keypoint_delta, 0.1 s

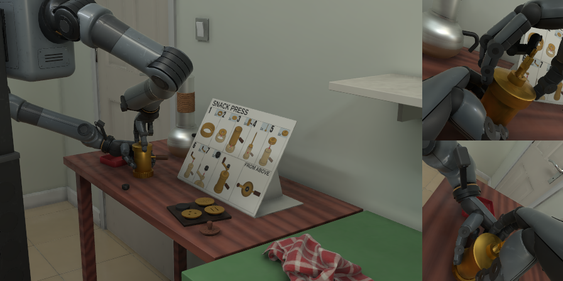R -232 507 1794, 0 100 -1, -29 1 96, 60, tips 16 8 124, 27 84 124, 6 83 124, -13 42 57. L -233 574 1795, 54 47 -70, -79 0 -61, 50, tips 17 -13 124, 26 -78 125, 6 -80 124, -14 -42 56. Base. Camera 616, 0 27 96, 100 0 0

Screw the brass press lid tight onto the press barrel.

R499501499470501514535500490t502520499i499491500m500492499r500499500 L500500500513500509489500491t505457487i498523495m500522494r500501500 B500500500
